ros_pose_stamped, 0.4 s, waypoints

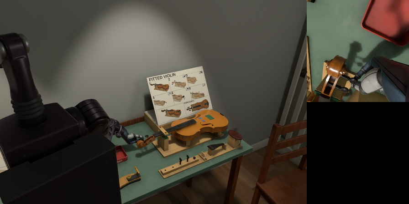R 332 -551 70, -50 -86 -8, 14 1 -99, 0, tips 12 32 104, 14 45 106, 6 37 55, -9 34 50, -18 33 46. Base. Camera -533 97 903, 66 -57 -49, -66 -75 -1
pose: {position: {x: 0.3315, y: -0.5508, z: 0.0700}, orientation: {x: -0.233, y: -0.698, z: 0.663, w: 0.139}}
gripper: {position: 0.0000}
thumb: {thumb_x: 0.0123, thumb_y: 0.0325, thumb_z: 0.1040}
index: {index_x: 0.0140, index_y: 0.0451, index_z: 0.1056}
middle: {middle_x: 0.0056, middle_y: 0.0371, middle_z: 0.0552}
ring: {ring_x: -0.0086, ring_y: 0.0339, ring_z: 0.0502}
little: {little_x: -0.0177, little_y: 0.0330, little_z: 0.0455}
base: {forward: 0.0000, left: 0.0000, turn_left: 0.000}

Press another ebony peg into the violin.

pose: {position: {x: 0.3267, y: -0.5493, z: 0.0703}, orientation: {x: -0.233, y: -0.698, z: 0.663, w: 0.139}}
thumb: {thumb_x: 0.0175, thumb_y: 0.0644, thumb_z: 0.0851}
index: {index_x: 0.0207, index_y: 0.0126, index_z: 0.0840}
middle: {middle_x: 0.0056, middle_y: 0.0382, middle_z: 0.0530}
ring: {ring_x: -0.0085, ring_y: 0.0356, ring_z: 0.0468}
little: {little_x: -0.0179, little_y: 0.0340, little_z: 0.0433}
base: {forward: -0.0001, left: 0.0000, turn_left: 0.000}
